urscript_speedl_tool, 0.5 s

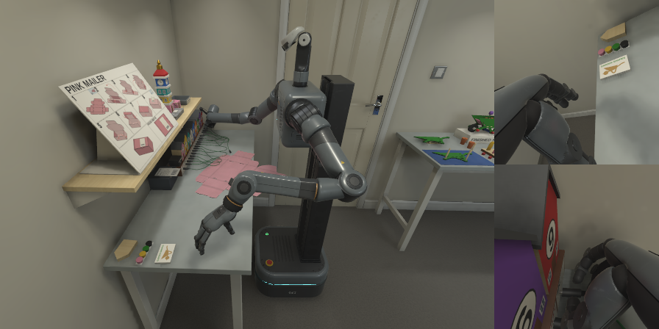R -320 713 1756, -49 87 0, 27 15 95, 11, tips 20 26 108, 25 62 109, 6 44 74, -13 40 66. L -106 624 569, 1 100 -1, 89 0 46, 96, tips 17 13 122, 29 -106 123, 6 -107 125, -18 -107 121. Base. Camera 743, 0 51 86, 100 0 0

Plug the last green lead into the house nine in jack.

speedl(in_tool([-0.013, 0.001, -0.071, 0.00, 0.00, 0.00]), a=5) # right
rq_move(226) # right
set_thumb([-0.003, -0.001, 0.002]) # right
set_index([-0.001, 0.011, 0.003]) # right
set_middle([0.000, -0.001, 0.001]) # right
set_ring([0.000, 0.000, 0.000]) # right
speedl(in_tool([-0.003, 0.001, 0.000, 0.00, 0.00, 0.00]), a=5) # left
rq_move(0) # left
set_thumb([0.000, 0.000, 0.000]) # left
set_index([0.000, 0.000, 0.000]) # left
set_middle([0.000, 0.000, 0.000]) # left
set_ring([0.000, 0.000, 0.000]) # left
set_base([0.000, 0.000, -0.002])
